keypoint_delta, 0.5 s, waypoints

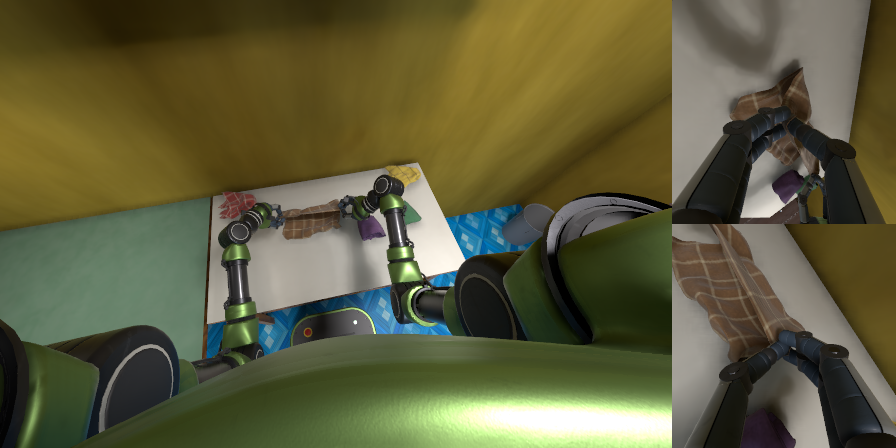R 27 766 465, -55 70 46, 26 -38 89, 0, tips 0 -3 146, 12 3 147, -12 4 147. L -218 767 416, 28 88 39, 24 -46 86, 0, tips 0 8 146, 12 -1 147, -12 -3 148. Base. Head -11 63. Camera 853, 0 89 45, 100 0 0

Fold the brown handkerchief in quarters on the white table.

R499536460517506513515502511t500511494i500492497m500490496 L500544459513484517512492512t500489495i500509496m500510495 B500500500 E500500
